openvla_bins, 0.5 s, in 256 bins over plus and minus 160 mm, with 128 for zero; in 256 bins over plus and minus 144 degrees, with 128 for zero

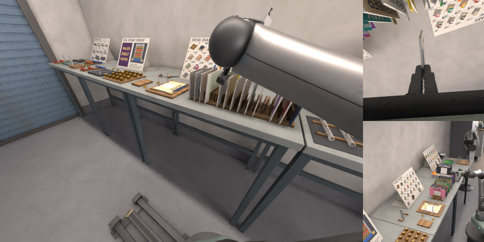R 216 -238 366, 58 -45 68, -79 -51 33, 3. Base. Head -9 34. Camera 256, 0 -83 -56

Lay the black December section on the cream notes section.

42 107 186 140 118 142 0 128 128 128 128 128
